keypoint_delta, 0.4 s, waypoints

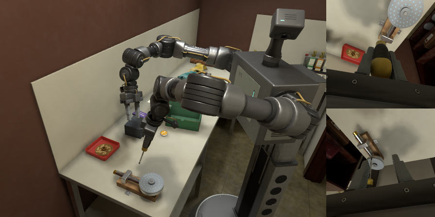R -129 642 938, 9 92 -38, 63 24 74, 46. L -53 645 756, -25 96 11, -25 5 -97, 29. Base. Camera 908, 1 53 85, 100 -3 0

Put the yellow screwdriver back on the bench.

R500498497498499497504501504 L507523552455473562420461503
